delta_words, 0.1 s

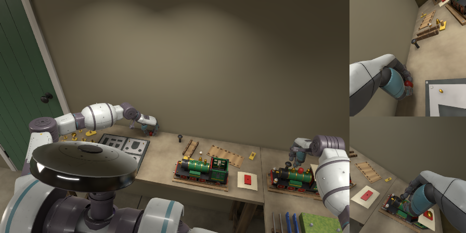R 558 859 711, 0 100 0, 20 0 98, 13, tips 22 41 153, 34 75 155, 9 74 154. L -149 1091 1134, 1 99 13, -95 5 -30, 14, tips 21 -40 153, 34 -74 155, 9 -74 154. Base. Camera 1115, 0 64 77, 100 -1 0

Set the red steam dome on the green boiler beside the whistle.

R right 0t499500500i500500500 L right 1 up 17 near 1 ccw 1 close 14t502486496i499507498m500506498 B500500500
